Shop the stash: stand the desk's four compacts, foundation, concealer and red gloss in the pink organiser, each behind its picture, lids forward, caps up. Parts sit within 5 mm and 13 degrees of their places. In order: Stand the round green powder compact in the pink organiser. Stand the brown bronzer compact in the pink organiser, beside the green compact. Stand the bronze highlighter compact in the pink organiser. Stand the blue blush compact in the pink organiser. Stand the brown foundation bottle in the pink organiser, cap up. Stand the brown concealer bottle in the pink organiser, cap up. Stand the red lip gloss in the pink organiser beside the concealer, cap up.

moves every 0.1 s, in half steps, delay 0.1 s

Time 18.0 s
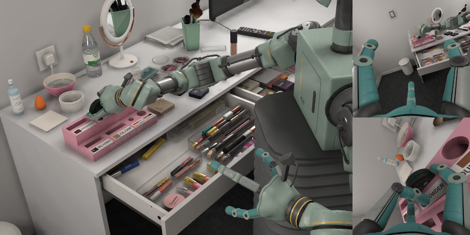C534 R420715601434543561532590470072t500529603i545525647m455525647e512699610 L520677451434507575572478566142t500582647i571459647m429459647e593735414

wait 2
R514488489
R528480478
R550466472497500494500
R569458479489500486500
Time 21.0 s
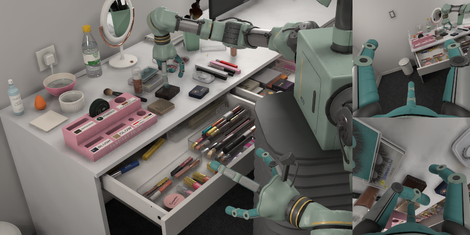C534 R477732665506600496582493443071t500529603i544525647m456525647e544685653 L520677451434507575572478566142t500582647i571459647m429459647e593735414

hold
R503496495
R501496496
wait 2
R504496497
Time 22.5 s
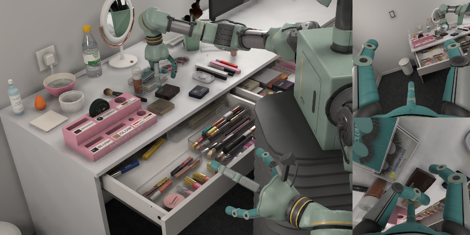C534 R469730661506600496583493445071t500529603i544525647m456525647e535685647 L520677451434507575572478566142t500582647i571459647m429459647e593735414

hold
hold
R505496495500500500500
hold
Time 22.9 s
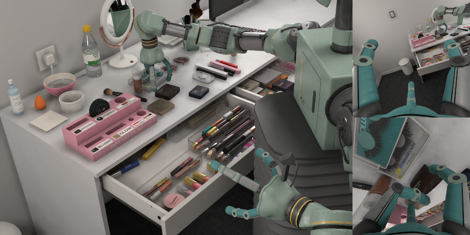C534 R466732659505600496584494446071t500529603i544525647m456525647e532685645 L520677451434507575572478566142t500582647i571459647m429459647e593735414

hold
hold
R507496497i508505500m492505500
hold
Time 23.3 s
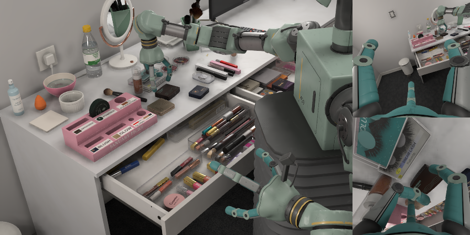C534 R466732659506600496584493446071t500529603i544525647m456525647e532685644 L520677451434507575572478566142t500582647i571459647m429459647e593735414

hold
hold
hold
hold
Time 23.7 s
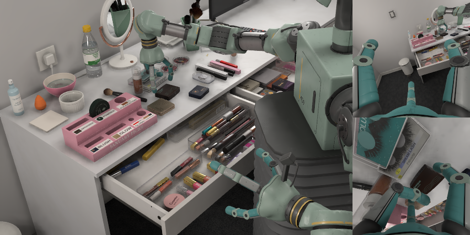C534 R466732659506600496584493446082t500529603i552529647m449529647e532685644 L520677451434507575572478566142t500582647i571459647m429459647e593735414

hold
hold
hold
R505498495
R505502495t500499498
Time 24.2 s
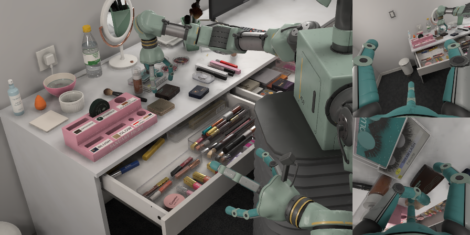C534 R466732659506600496584493446083t500529603i552530647m448530647e532685644 L520677451434507575572478566142t500582647i571459647m429459647e593735414

R505508495
R507510495t500499498
R507512495t500499498
R507510495t500500499
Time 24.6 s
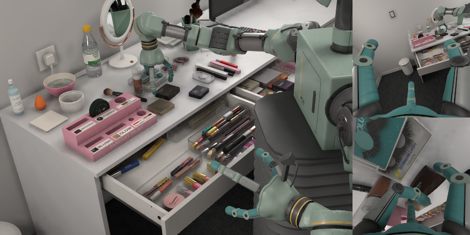C534 R466734659506600496584493446082t500528600i552530647m448530647e532686644 L520677451434507575572478566142t500582647i571459647m429459647e593735414

R506512497
R506510497
R507512495t500500502
R507510495
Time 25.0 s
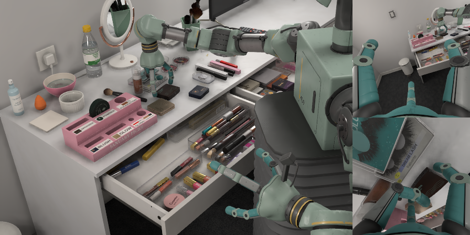C534 R466736659506600496584493446082t500528600i552530647m448530647e532687644 L520677451434507575572478566142t500582647i571459647m429459647e593735414

Rt500501503
hold
Rt500500501
hold
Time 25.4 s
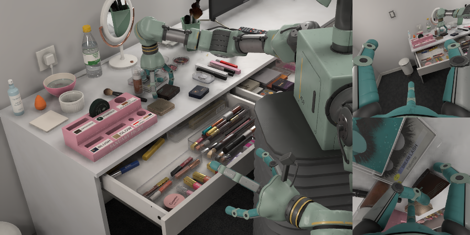C534 R466738659506600496584493446083t500529603i552530647m448530647e532688644 L520677451434507575572478566142t500582647i571459647m429459647e593735414

Rt500499498
Rt500499498
Rt500500497i487493500m513493500
hold
Ri487493500m513493500
Rt500500501i487494499m513494499
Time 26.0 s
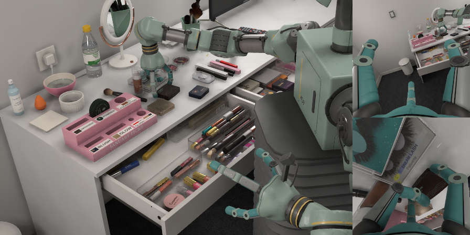C534 R466738659506600496584493446072t500528600i546525647m455525647e532688644 L520677451434507575572478566142t500582647i571459647m429459647e593735414

Ri486495499m513495499
Rt500500502i487497499m513497499
Rt500500502
hold
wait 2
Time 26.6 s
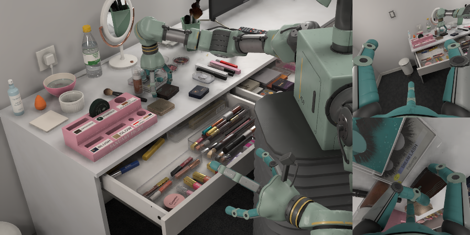C534 R466738659506600496584493446070t500528602i545522647m455522647e532688644 L520677451434507575572478566142t500582647i571459647m429459647e593735414

R505482495
R506464491502502502500
R507438474508502509500
R507418454513504516500
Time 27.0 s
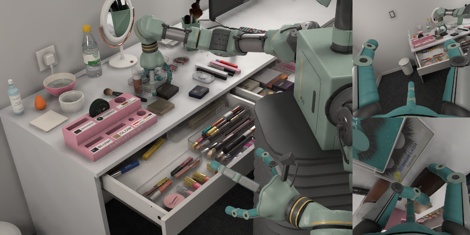C534 R466735658505600497584494446070t500528602i545522647m455522647e532687644 L520677451434507575572478566142t500582647i571459647m429459647e593735414

R506404424521504524500
R501394402526504530500
R488390384531504533500
R474388377532504537500
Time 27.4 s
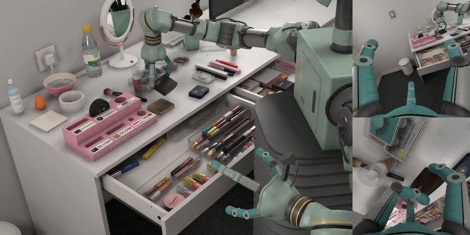C534 R465720647492599509582512444070t500528602i545522647m455522647e538684650 L520677452434507575572478566142t500582647i571459647m429459647e593735414

R455390374532504539500
R444394376532504539500
R430400381532504539500e414454433
R420408383534504540500e409454420
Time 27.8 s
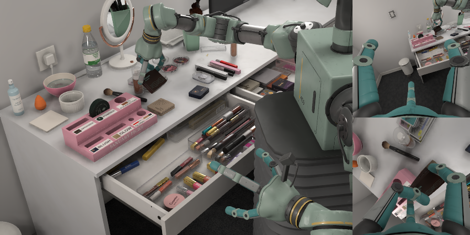C534 R457702627471591528575540448070t500528602i545522647m455522647e531676646 L520677451434507575572478566142t500582647i571459647m429459647e593735414

R411416387535504542500
R403424386535504544500
R395436390535504546500
R387450391536504548500
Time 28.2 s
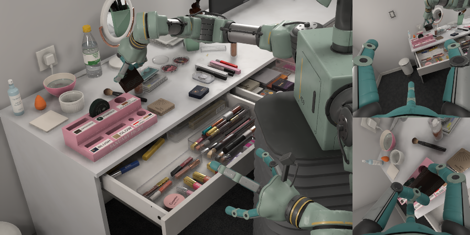C534 R440688609452574546561566457070t500528602i545522647m455522647e516668632 L520677451434507575572478566142t500582647i571459647m429459647e593735414

R382474394540504551500
R378498397543504555500
R386534404546502560500
R398564416547500562500
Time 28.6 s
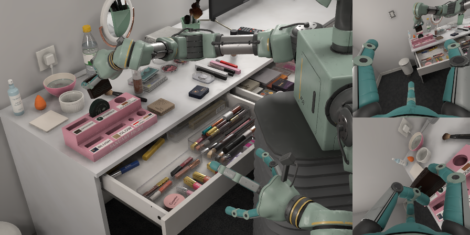C534 R419683593436546562537589473070t500528602i545523647m455522647e504672609 L520677451434507575572478566142t500582647i571459647m429459647e593735414

R427586437541498553500
R455592458532498541500
R482580479519498523500
R497564493510498510500
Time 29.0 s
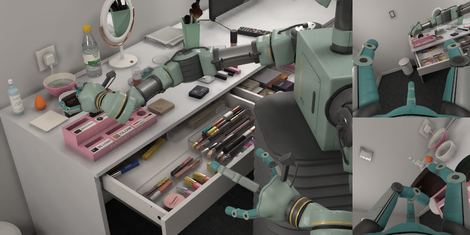C534 R406695582428511568509599494070t500528602i545523647m455523647e500680591 L520677451434507575572478566142t500582647i571459647m429459647e593735414

R504538499
hold
hold
hold
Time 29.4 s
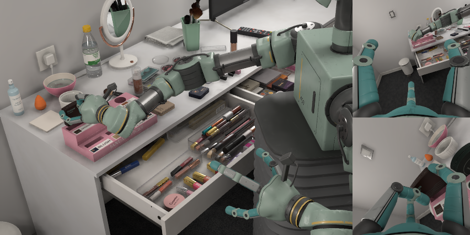C534 R405701582427507568506600497070t500528602i545523647m455523647e501685588 L520677451434507575572478566142t500582647i571459647m429459647e593735414

hold
hold
R506504499
R506508499498500498500
